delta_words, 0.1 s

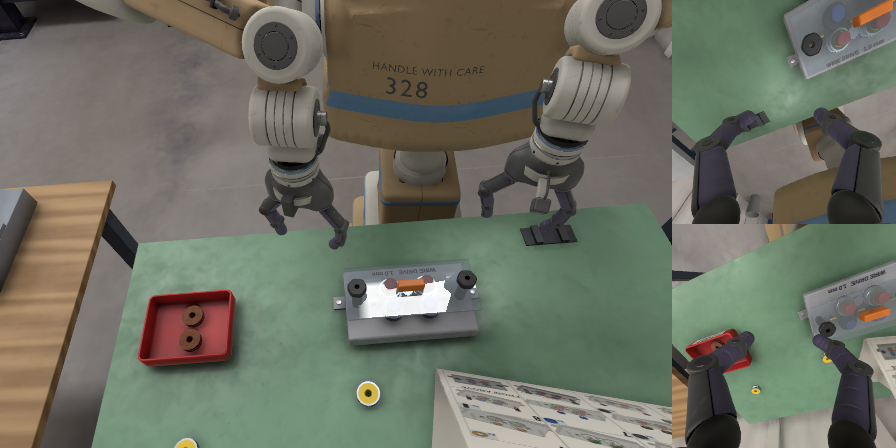R -69 549 357, 0 100 0, 95 0 -32, 69, tips 0 -43 146, 0 42 147. L 253 547 379, 0 100 0, -95 0 32, 69, tips 0 44 146, 0 -42 147. Base. Camera 731, -4 82 56, 100 5 0

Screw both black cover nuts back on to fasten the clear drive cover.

done
